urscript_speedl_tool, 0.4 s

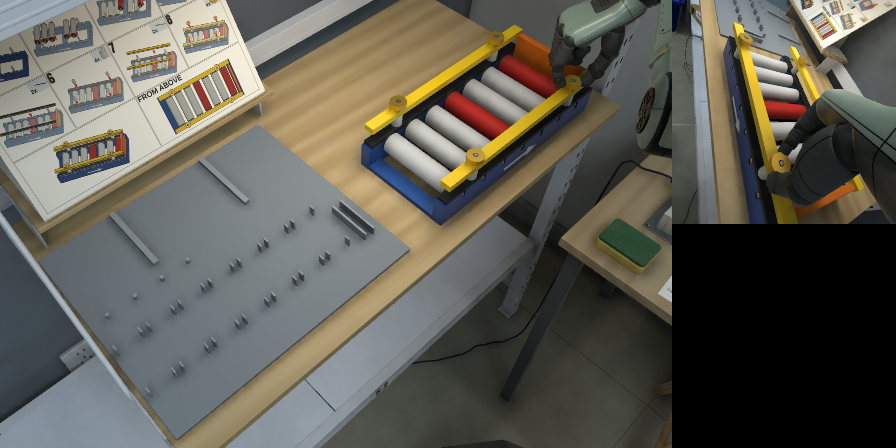R 406 742 879, 0 100 0, -100 0 -4, 11, tips 20 35 148, 21 78 150, 8 52 89, -13 48 79. Base. Camera 855, -1 80 61, 100 1 0

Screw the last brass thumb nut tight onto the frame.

speedl(in_tool([0.000, 0.000, 0.001, 0.00, 0.00, 0.13]), a=5)
rq_move(255)
set_thumb([0.005, 0.037, -0.015])
set_index([0.007, -0.035, -0.016])
set_middle([0.000, 0.000, -0.013])
set_ring([0.000, 0.000, -0.009])
set_base([0.000, 0.000, 0.000])
